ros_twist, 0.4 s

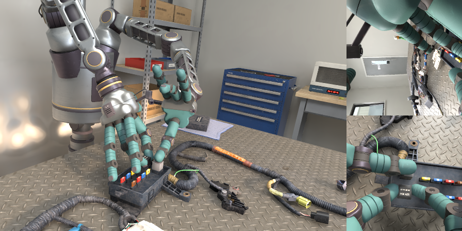R 838 -450 88, 58 9 -81, 26 -96 7, 21, tips 0 -25 231, 37 142 224, 0 24 234, -37 150 218. L 890 -444 212, 26 -96 -11, -4 10 -99, 199, tips 0 111 234, 37 -164 207, 0 -117 235, -37 -164 206. Camera 1323 -1115 475, -49 83 -28, 84 53 11

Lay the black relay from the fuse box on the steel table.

right_twist: {linear: {x: -0.002, y: 0.007, z: 0.027}, angular: {x: -0.18, y: -0.03, z: 0.08}}
right_gripper: {position: 0.006}
right_thumb: {thumb_x: 0.000, thumb_y: 0.000, thumb_z: 0.000}
right_index: {index_x: 0.000, index_y: -0.007, index_z: 0.005}
right_middle: {middle_x: 0.000, middle_y: 0.000, middle_z: 0.000}
right_ring: {ring_x: 0.000, ring_y: -0.034, ring_z: 0.019}
left_twist: {linear: {x: 0.000, y: 0.000, z: 0.000}, angular: {x: 0.00, y: 0.00, z: 0.00}}
left_gripper: {position: 0.202}
left_thumb: {thumb_x: 0.000, thumb_y: 0.000, thumb_z: 0.000}
left_index: {index_x: 0.000, index_y: 0.000, index_z: 0.000}
left_middle: {middle_x: 0.000, middle_y: 0.000, middle_z: 0.000}
left_ring: {ring_x: 0.000, ring_y: 0.000, ring_z: 0.000}
